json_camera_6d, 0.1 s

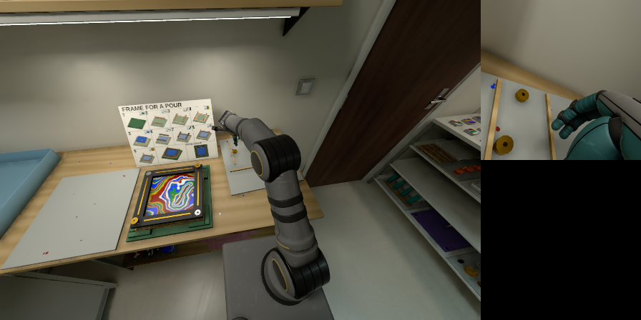R -10 -95 807, 0 67 75, 43 -67 60, 37, tips 12 15 104, 20 64 105, 6 64 105. Base. Head -9 49. Camera 653, 0 -66 -75
{"arm": {"position": [-0.010, -0.095, 0.807], "rotation": [-0.905, -0.318, 0.284, 0.426, -0.675, 0.603], "gripper": 0.037, "thumb": [0.012, 0.015, 0.104], "index": [0.020, 0.064, 0.105], "middle": [0.006, 0.064, 0.105]}, "base": [0.000, 0.000, 0.000], "head": [-0.150, 0.850]}

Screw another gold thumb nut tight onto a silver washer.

{"arm": {"position": [-0.008, -0.089, 0.835], "rotation": [-0.999, -0.034, 0.027, 0.043, -0.751, 0.658], "gripper": 0.037, "thumb": [0.013, 0.014, 0.104], "index": [0.020, 0.064, 0.105], "middle": [0.006, 0.064, 0.105]}, "base": [0.000, 0.000, 0.000], "head": [-0.149, 0.848]}
